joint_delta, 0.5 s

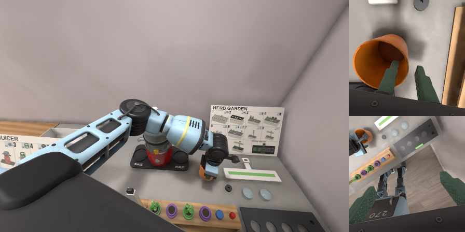R joints 0 140 48 101 -38 98 -137, 348 -256 1345, 0 0 -100, 0 -100 0, 110. L joints 98 9 -107 87 81 -71 -4, 445 -4 871, 4 -1 -100, -100 -8 -4, 30. Torso joints 488. Base. Head 23 38. Camera 132 34 1424, 72 31 -61, 40 -92 0

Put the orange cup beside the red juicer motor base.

L500500500501499500501470 B500500500
